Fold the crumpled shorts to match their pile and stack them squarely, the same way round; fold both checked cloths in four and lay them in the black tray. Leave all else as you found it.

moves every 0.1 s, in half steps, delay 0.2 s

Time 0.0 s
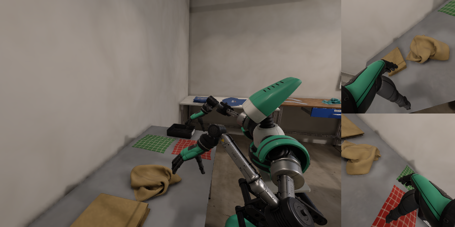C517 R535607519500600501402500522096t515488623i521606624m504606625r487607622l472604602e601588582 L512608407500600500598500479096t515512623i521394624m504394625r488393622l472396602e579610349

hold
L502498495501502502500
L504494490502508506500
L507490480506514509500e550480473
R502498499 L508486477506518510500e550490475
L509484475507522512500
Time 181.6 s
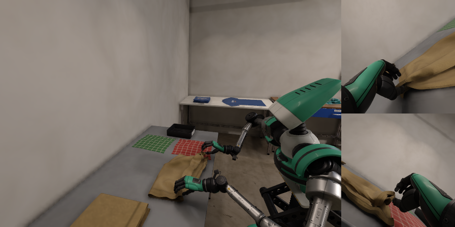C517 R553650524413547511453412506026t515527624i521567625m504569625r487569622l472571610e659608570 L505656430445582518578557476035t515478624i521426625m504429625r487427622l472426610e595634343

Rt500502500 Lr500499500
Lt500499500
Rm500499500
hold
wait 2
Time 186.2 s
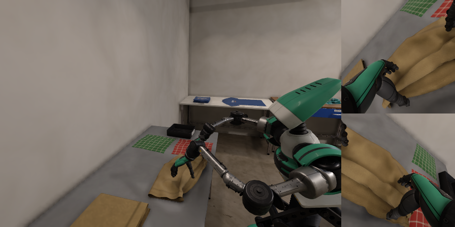C517 R536652506512599493412514546091t515494624i521599625m504599625r488600622l472598606e618599554 L511652455513599493588486455090t515506624i521401626m504401625r488401622l473403606e571617377

R506524500 L506524498
hold
R500500500
hold
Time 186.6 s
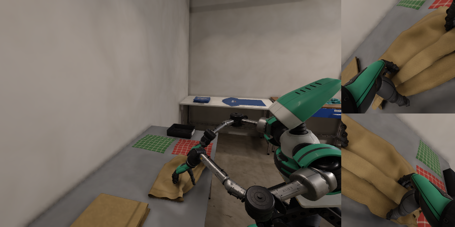C517 R537660506512599493412514546091t515494624i521599625m504599625r488600622l472598606e618603554 L512661454512599493588486455090t515506624i521401626m504401625r488401622l473403606e572622375

L500500500
R502500499 L502500499
R506500498 L506500498
R511498496r500500499 L513498495e501496487
R516498491 L519498493e503496481
R520498490 L522498491
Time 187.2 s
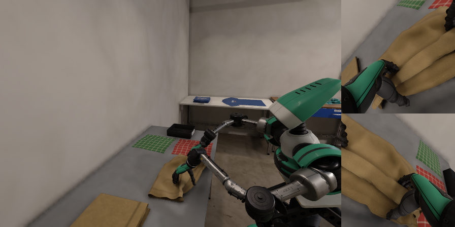C517 R538660506512599493412513546091t515494624i521599625m504599625r488600622l472598606e618603554 L512661454512599493588486455090t515506624i521401626m504401625r488401622l473403606e572622375

R522498489 L523500488
R522498491501500497500r500500501 L523500488
R522496489 L522498489
R520494490 L522494489
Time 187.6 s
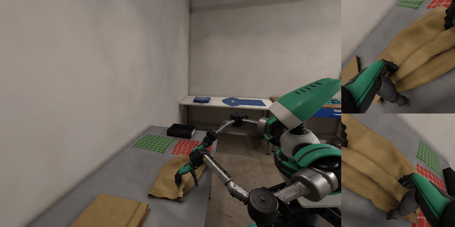C517 R541660504512599493412513546091t515494624i521599625m504599625r488600621l472598606e620603555 L516661452512599493588486455090t515506624i521401626m504401625r488401622l473403606e573622371

R522492489 L522492489
R520490492 L520490490
R520488490 L518488491
R520486490 L518486491
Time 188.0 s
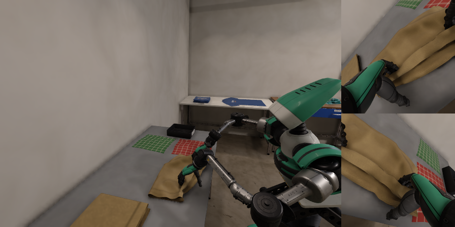C517 R545659502513599494412514546091t515494624i521599625m504599625r488600622l472598606e621603556 L521660450512599493588486455090t515506624i521401626m504401625r488401622l473403606e574622367

R520486490e507488506 L518486491
R516488491 L517488493
R513490495 L513490495
R509494496 L507494495
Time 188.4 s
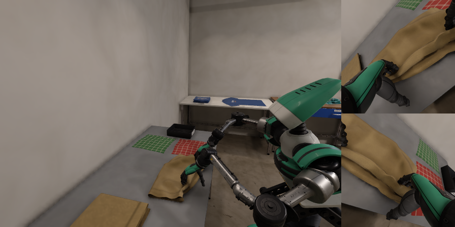C517 R549657500512599494412514546091t515494624i521599625m504599625r488600622l472598606e622601557 L524658448512599493588486455090t515506624i521401626m504401625r488401622l473403606e575622364

hold
hold
hold
hold
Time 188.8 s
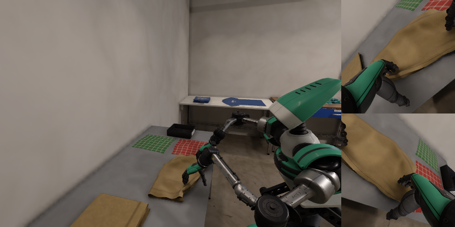C517 R551656499513599494412514546091t515494624i521599625m504599625r488600622l472598606e622600557 L526656447512599493588486455090t515506624i521401626m504401625r488401622l473403606e576622363

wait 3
R503482501501494504500t500501500i500499500m500498500l500498501 L506482498503506501500t500499500m500501500l499502501
R503464503500488506500t500507500i500494500m500493500r500494500l500494503 L510464494504514505500t500493500i500506500m500507500r500506500l499507503
R505444507502480510500t500512500i500488500m500487500r500489500l500489503 L515442490506524509500t500488500i500511500m500512500r500511500l500512503
R507438508504476511500t500511500i500489500m500487501r500489500l500489502 L520432485507532508500t500488500i500511500m500512500r500511500l500512502
R505444507504470509500t500511500i500489500m500488501r500489500l500489501 L522440485507534508500t500489500i500510500m500512500r500511500l500512500
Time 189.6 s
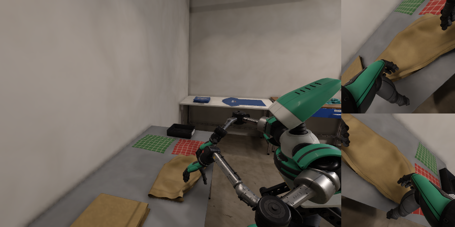C517 R551651500510599495409511541083t515498625i521595626m504595625r488597622l472594607e623600558 L527652447510599494585489449083t515502625i521404626m504405625r488404622l472408608e576621362

R503456501501468508500t500511500i500489500m500488500r500489500l500494500 L521456483504532505500t500489500i500510500m500512500r500512500l500503499
R498468501500464504500t500511500i500489500m500495500r500489500l500494500 L521468483503530501500t500489500i500510500m500510500r500511500l500503500e512484471
R497470499499462503500t500508500i500495500m500494500r500495500 L521470483502528499500t500497500i500505500m500505500r500505500l500501500
R496472500499462503500t500502500i500496500m500497500r500495500 L521474483502528499500t500497500i500505500m500503500r500504500
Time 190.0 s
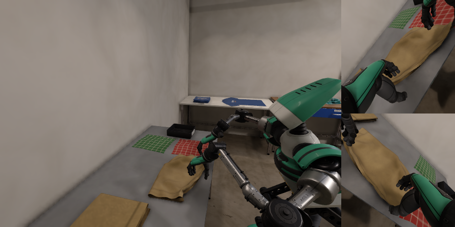C517 R552641501504600498402505521053t515512625i521581626m504579626r488582622l473581609e629597562 L531641444504600497572495431054t515488625i521418626m504420625r488419622l473420609e578618355

R495474498499462503500t500498500i500499500m500499500 L521476483503528501500t500501500i500502500m500501500r500502500
R493476499499464503500t500504499i500496499m500499499 L519476484503528501500t500494499i500504499m500502499
R490478497499464503500t500502500i500499500m500499500e508492503 L519478484500528500500t500499500i500501500m500501500
R490480497501462502500t500503500i500498500m500498500 L521480483500528500500t500496500i500503500m500501500
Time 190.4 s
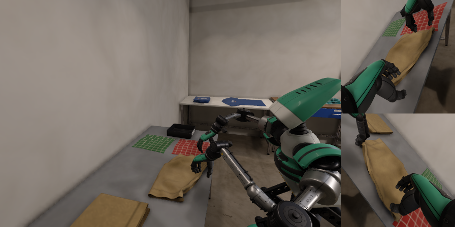C517 R551636501504600499400504494046t515515625i521576626m504576626r488576622l472578609e633596563 L535636441502600498557497418045t515484625i521424626m504424625r488424622l473422609e581616351

R488480496501462502500i500501500m500499500 L521482483502528499500t500500501i500499500m500500501
R487480494499462503500 L521482483502528499500t500499500
R486484493498462501500t499500500m500501500 L521484483500528500500t500501500i500499500
R484486492499462503500 L523486482500528500500
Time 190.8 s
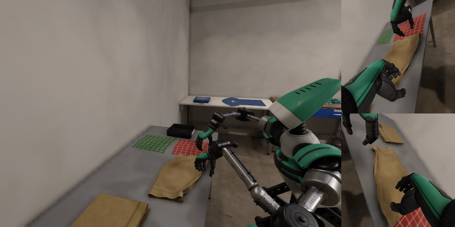C517 R549632500503600500405502469041t516519625i521574625m504575625r488576622l472578609e634595564 L539632437502600498540498408041t515481625i521425625m504425626r488424622l473422609e582615347

R482488488499462503500 L523488482502528499500
R480492489499462503500 L520490481502528499500
R480492487499462503500 L520492481502528499500
R477494486499462503500 L522494480500528500500
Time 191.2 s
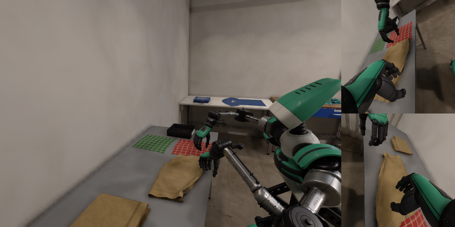C517 R545629498501600500417501445041t515519624i521575625m504576625r488576622l472578609e631596562 L544629434501600499521499402042t515482625i521425626m504425626r488424622l473422609e584615345

R476494484501464502500e466500479 L521496483500528500500
R479496485501470502500e471498482 L517496484500522500500
R484498487501478502500 L513500488502516499500
R491500493498488501500 L508498493
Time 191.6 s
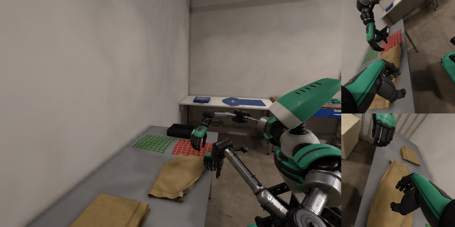C517 R541628495500600500434500425041t515519624i521575625m504576625r488576622l472578609e625597559 L548628430500600499501499400042t515482625i521425626m504425626r488424622l473422609e585615343

L504498499500504500500
hold
hold
hold
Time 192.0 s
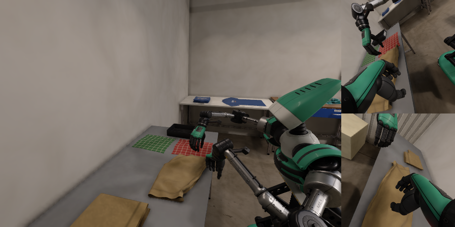C517 R539628494500600499440500420041t515519624i521575625m504576625r488576622l472578609e621597557 L549628429500600500496500400042t515482625i521425626m504425626r488424622l473422609e586615342

B501500500
B505501500
L500500500 B511503500
B518505500
B523507500
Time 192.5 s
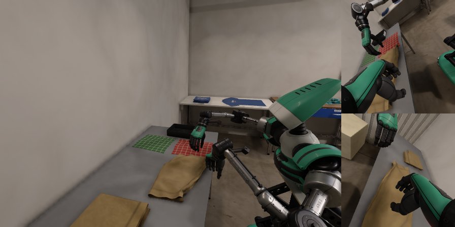C517 R539628494500600499439499420041t515519624i521575625m504576625r488576622l472578609e621597557 L549628429500600500496500400042t515482625i521425626m504425626r488424622l473422609e585615343

B528508500
B532509500
B536509500
B538510500
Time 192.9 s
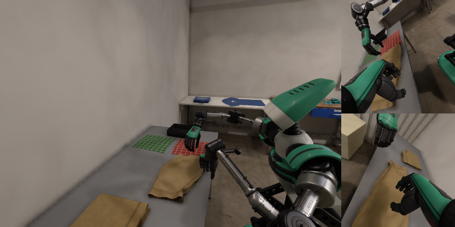C517 R529628493500600499439499420041t515519624i521575625m504576625r488576622l472578609e612597556 L540628428500600500496500400042t515482625i521425626m504425626r488424622l473422609e577615342

B539510500
B539511500
B539511500
B538511500
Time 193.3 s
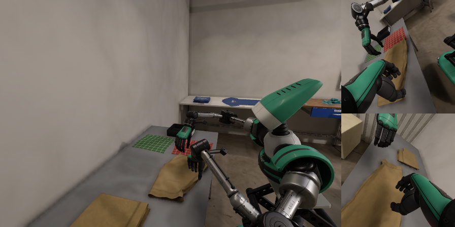C517 R514628492500600499439499420041t515519624i521575625m504576625r488576622l472578609e597597556 L524628428500600500496500400042t515482625i521425626m504425626r488424622l473422609e561615341

B535509500
B531508500
B527507500
B522506499
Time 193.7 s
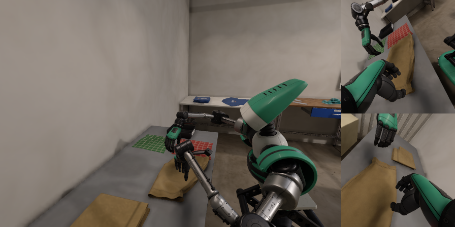C517 R498628491500600499439500420041t515519624i521575625m504576625r488576622l472578609e581597555 L508628427501600500496500400042t515482625i521425626m504425626r488424622l473422609e545615340

B517505500
B511503500
hold
hold
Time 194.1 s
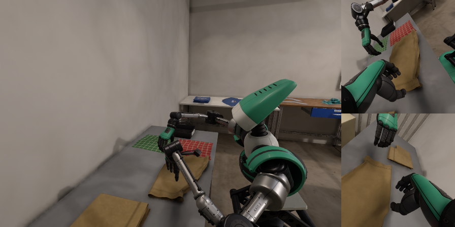C517 R488628491500600499439500421041t515519624i521575625m504576625r488576622l472578609e571597554 L498628427501600500496500400042t515482625i521425626m504425626r488424622l473422609e536615340

hold
hold
hold
hold
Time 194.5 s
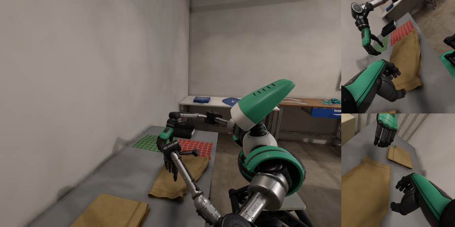C517 R487628491500600499439499420041t515519624i521575625m504576625r488576622l472578609e570597554 L498628427500600500496500400042t515482625i521425626m504425626r488424622l473422609e534615340

hold
hold
R493500483500498500500 L504504500500502500500
R484502466500494500500 L504510500
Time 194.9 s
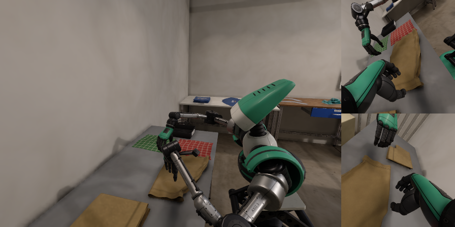C517 R487628491500600499439500420041t515519624i521575625m504576625r488576622l472578609e570597554 L497628427500600500496500400042t515482625i521425626m504425626r488424622l473422609e534615340

R472504442500488500500 L507518501500504500500
R465508428500486500500 L509522501500506500500
R463512418500484500500 L512528502500508500500
R463516420501484502500e446500440 L510528503500508500500
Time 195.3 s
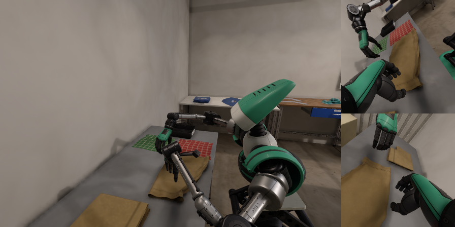C517 R484628485500600499443500418041t515519624i521575625m504576625r488576622l472578609e565598550 L498630427500600500494500400042t515482625i521425626m504425626r488424622l473422609e535616340

R466520421501484502500e452502440 L510530504501508502500
R466524421501484502500e454506434 L509532505501508502500
R470530419500482500500e454512428 L506534504500508500500
R472532421499482503500e458512428 L503536503500508500500
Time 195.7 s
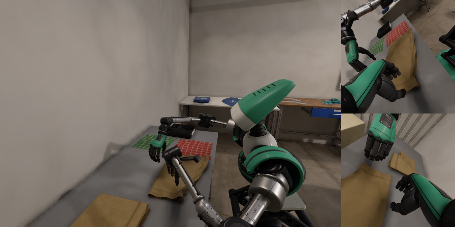C517 R477631469500600500452500412041t515519624i521575625m504576625r488576622l472578609e554598538 L500635428500600500489500401042t515482625i521425626m504425626r488424622l473422609e536618339

R476538424499486503500 L503536503500508500500
R477544427501488502500 L502536506500508500500
R479554433500490500500 L502536506500506500500
R482558438500492500500 L502538506500506500500
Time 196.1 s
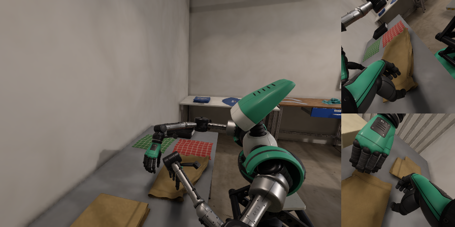C517 R471638453500600500463500407041t515519624i521575625m504576625r488576622l472578609e545601524 L501643428500600500483500401042t515482625i521425626m504425626r488424622l473422609e537620339

R487552451499494503500 L501532504
R492538464499494503500 L501522504500504500500
R498520484 L501510502
R500506494
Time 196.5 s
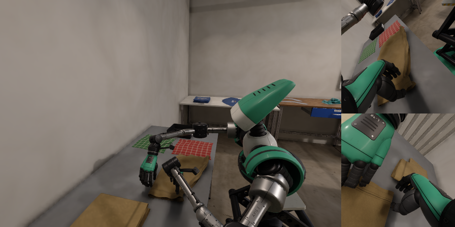C517 R467649441500600500469500405041t515519624i521575625m504576625r488576622l472578609e541606510 L501650429500600500479500402042t515482625i521425626m504425626r488424622l473422609e537623340

hold
hold
R500516500 L499518503
R497534499 L498536505502498499500
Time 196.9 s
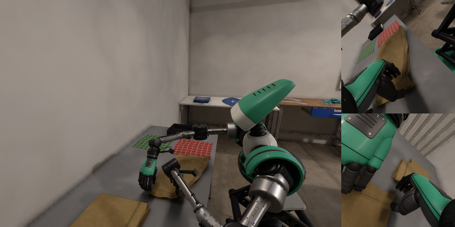C517 R467652439500600500470500405041t515519624i521575625m504576625r488576622l472578609e541607508 L501652429500600500478500402042t515482625i521425626m504425626r488424622l473422609e537624340

R497546499502500499500 L496548506
R497540497 L496544506
R499526498 L497528503
hold
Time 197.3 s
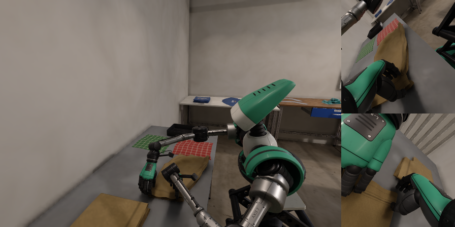C517 R466658438500600500470500405041t515519624i521575625m504576625r488576622l472578609e541610507 L501659430500600500479500402042t515482625i521425626m504425626r488424622l473422609e538626340

L500500500501500502500
hold
hold
R500502500e501494504 L500500500
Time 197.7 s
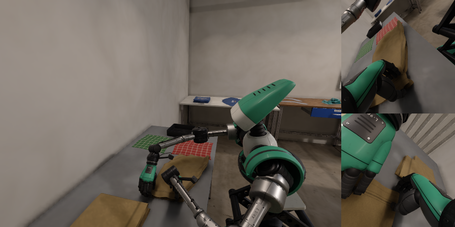C517 R466660438500600500470500405041t515519624i521575625m504576625r488576622l472578609e541611506 L500661431500600501479501402042t515482625i521425626m504425626r488424622l473422609e539627340

R500504500 L500504500
R500506500 L501508502
R502508499 L500510500
R502510499 L500510500
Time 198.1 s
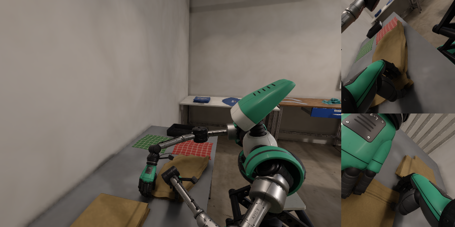C517 R466661438500600500470500405041t515519624i521575625m504576625r488576622l472578609e541611506 L500662431500600501479501402042t515482625i521425626m504425626r488424622l473422609e539627340

R502510499 L500510500
R500510500 L501510502
R500510500t501499500 L501510502500502500500
R500500500 L500500500500500500500i500499500m500499500
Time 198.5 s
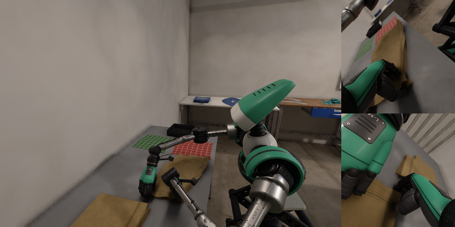C517 R466663438500600500470500405042t514519624i521575625m504576625r488576622l472578609e541612506 L500664431500600501479501402042t515482625i521425625m504425626r488424622l473422609e539628340

Li500498500
hold
hold
Rt501500500 Lm499499500
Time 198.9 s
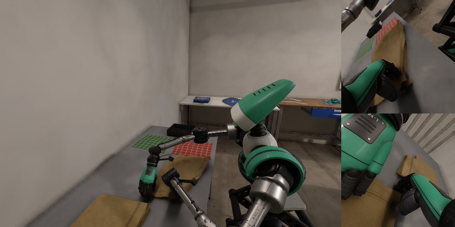C517 R466663438500600501470501405042t515518624i521575625m504576625r488576622l472578609e541612506 L500664431500600501479501402042t515482625i521425625m504425625r488424622l473422609e539628340

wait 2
R500502500 L500502500498502501500i500498500m500499500
R500504500 L500504500
R500506500498500501500
L500506500
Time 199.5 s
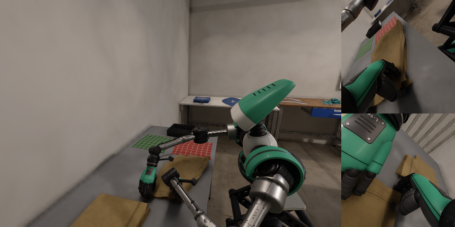C517 R466663438500600501470501405042t515518624i521575625m504576625r488576622l472578609e541612506 L500664431499600501478500402042t515482625i521425625m504425625r488424622l473422609e539628341

Rt502500500 Li500499501
R500506500t501500500m500499500r500498500l500498500 L500506500499500498500t500498500r500502500l500501500
R500508500t501502500i500499500r500494500l500494500 Li500500501r500505500l500505500
Rt501500500i500500501r500498500l500498500 L500508500t501489498i500504499m500502500r500505500
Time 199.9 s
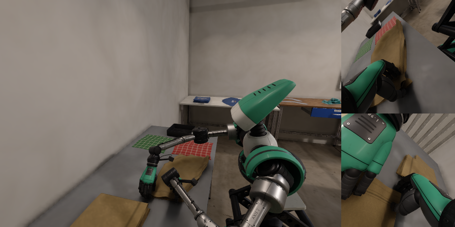C517 R466663438500600500470500405042t515518624i521575625m504576625r488576622l472578609e541612506 L500664431499600501478501402042t515482625i521425625m504425625r488424622l473422609e539628341

Rt501502500i500499500r500497500l500497500 Lt501482496i500508498m500505499r500504500l500505500
Rt501510499i500495499m500497499r500498500l500497500 Lt501483496i500509498r500503500
Rt501502501i500498500m500498500r500501500l500501500 Lt500491498i500507499r500503500l500503500
Rt501505500i500497500r500497500l500497500 Lt500499500i500504500m500502500r500503500l500503500
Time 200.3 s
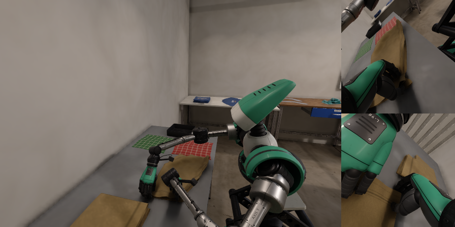C517 R466663438500600500470500405040t514519624i521574625m504575625r488572622l472574609e541612506 L500664431500600501478501402026t516469622i521429624m504428624r488429622l472428609e539628341

Rt500498501i500501501r500499500l501500500 L499506498t500500501i500503500m500502501r500503500l500503500
Rt501502500i500498500r500497500l500497500 Lt500502501r500503500l500503500
Rt501511498i500495499m500497499r500497500l500497500 L499508498t500503501i500502500
Rt502518496i500490498m500495499 Lt500502501m500501500r500502500l500502500
Rt500499500i500499500m500499500r500500499l500499500 Lt500497500i500504500m500502500r500502500l500502500
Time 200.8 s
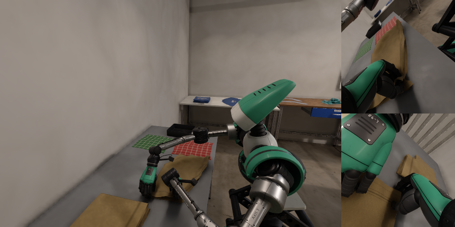C517 R466663438500600500470500405035t515522624i521571626m504573625r488569622l473572609e541612506 L500664431500600501478501402019t516466622i521432624m504431624r488434622l472432609e539628341

Rt500496501m500500501r500500499 Lt500495499m500502500
Rt500504500i500498500m500498500r500497500l500497500 Li500504500m500502500r500502500
Rt501514497i499491498m500495499 Lm500502500l500502500
R499508503t503524492i499486496m500492498 Lt501492498i500506499m500504500r500502500
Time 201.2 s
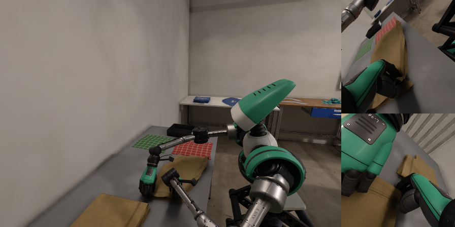C517 R466663438500600500470500405025t515529623i521568625m504571625r488568621l472570609e541612506 L500664431500600501478501402016t516465622i521434624m504433624r488436622l472434609e539628341

Rt503525490i499487496m500492497r500497500l500497500 Lt501491497i500507499
Rt503520492i500489497m500493498r500497500l500497500 Lt502482493i500511497m501506499r500501500l500501500
R499504498t502513495m500494499r500497500l500496500 Li500510497m501505499r500502500l500502500
Rt501511496i500490497r500497500 Lt501489496
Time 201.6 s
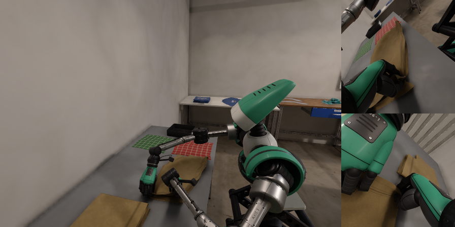C517 R466664438500600500470500405003t516544619i520560623m504564624r488563622l472566609e541613506 L500664431500600501478501402006t516459621i521438624m504437624r488438622l472436609e539628341

R498506501t501509496r500497500l500497500 Lt501494498i499508498r500502500l500503500
R498508501t500506498i500492498r500497500l500497500 Lt501496499i499506498r500502500
Rt500501500i500494499m500498500 Lt500498500i499506499m500502500
Rt499498501i500496499m500499500r500498500 Lt500501501i500504499l500501500
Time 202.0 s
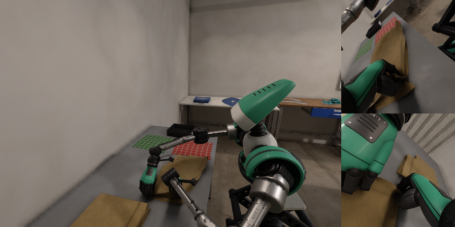C517 R466664438500600499470499405001t517544620i521560624m504562624r488560622l472562609e541613506 L500664431500600501478501402001t516455620i521439624m505439623r488440622l472438609e539628341

Rt499497502i499497499l500499500 Lr500501500
R498508501t500503500i499494498m500497499l500499500 Lt502493498i500507498m500503500r500502500l500501500
Rt500506499i499493498 Lt502490497i500508498
Rt502515494i499488496m500494498 Lt503481491i499513496m500506498
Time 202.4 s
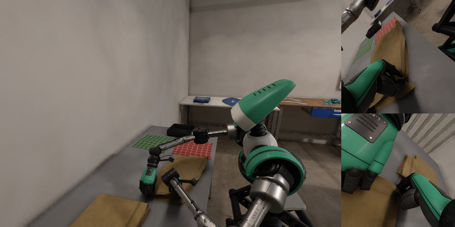C517 R466664438500600499470499405002t516543620i521559624m504562625r488557622l472560609e541613506 L500664431500600501478501402003t515458621i521440624m504440624r488441622l472440609e539628341

Rt502520490i499484494m500492497r500499500l500499500 Lt504478489i499515495m500507498l500501500
R498508501t503520490i499483494 Lr500501500l500502500
Rt503521489i500483493m501492497r500498500l500499500
Ri500482493l501498500 Lt504478489i499516494m500508497r500502500l500502500
Rm501492497r500498500
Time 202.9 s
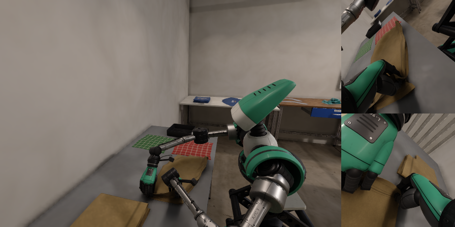C517 R467664438500600499470499405000t516545621i520559625m503560624r488556622l472558609e541613506 L500664431500600501478501402000t515455621i521441625m504441624r488443622l472441609e539628341

hold
Rt502521489i498482493l500499500 Li500517493m501508497r500502500l501501500
L499508498
Rt502522489
Rm500492497r500499500
Ri498481493
Rl500499500
Rt503523488 L497500499500500500500t504479489i499516494r500499500
R496508501i499480492m501491497r500499500 L499500498t502491496i500508497m500501499r499494500l499495500
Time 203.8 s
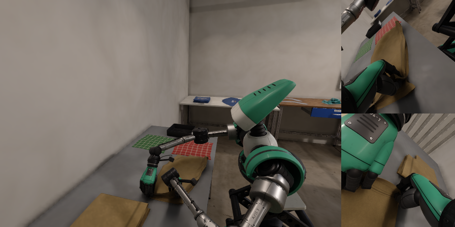C517 R466664438500600499470499405000t516545621i521559625m504559625r488554622l473556609e541613506 L500664431500600501478501402000t515455621i521441625m505441624r488446622l473444609e539628341

Rl500499500 L501500497t501504501i500502499m499499500r500493500l499493500
L502498499t500519503i500491500m499491501r500487500l499488500
Rt504524488r500499500l500499500 L500496500t500527503i500484500m500484501r500484500l500485500
Rm500491496 Lt500533501i500475500m500478500l500485500
